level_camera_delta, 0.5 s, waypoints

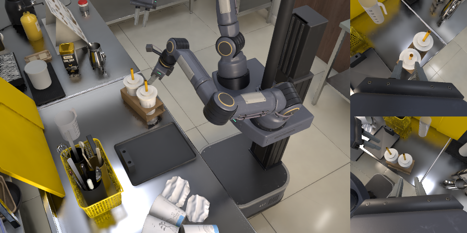R -174 873 1336, -20 84 -50, -93 0 38, 30. L -115 980 1082, -50 85 15, 30 0 96, 32. Base. Camera 2009, -1 75 66, 100 2 0

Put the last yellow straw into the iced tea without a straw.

R500500499500498500500 L570456438500500500527 B500500500
